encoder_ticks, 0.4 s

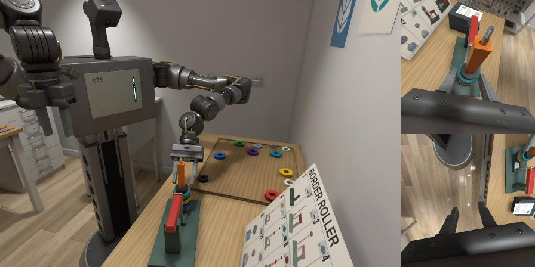R joints 150 40 -118 135 -67 40 -130, 360 -261 1153, 0 0 -100, 74 67 0, 45. L joints 83 31 -97 123 -40 -36 -69, 510 25 941, 45 -58 -68, -79 -62 0, 49. Torso joints 725. Camera 992 -359 1377, -66 63 -40, 69 73 1
3751,2500,707,3589,1286,2505,573,45,2998,2404,940,3447,1593,1642,1266,49,725

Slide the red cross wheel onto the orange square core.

3750,2500,706,3587,1285,2505,571,45,3057,2541,947,3456,1597,1767,1222,49,725
